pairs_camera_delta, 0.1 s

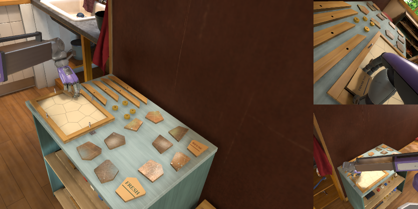R -423 -68 1202, -19 74 64, 71 56 -43, 57, tips 15 9 122, 24 81 123, 6 81 123, -8 30 71, -17 31 63. Base. Camera 719, 10 -81 -58

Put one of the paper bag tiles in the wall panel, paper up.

position x=-2 y=-1 z=+2 grip=+1 thumb thumb_x=+0 thumb_y=+0 thumb_z=+0 index index_x=+0 index_y=+1 index_z=+0 middle middle_x=+0 middle_y=+0 middle_z=+0 ring ring_x=+0 ring_y=+0 ring_z=-1 little little_x=+1 little_y=+0 little_z=+0
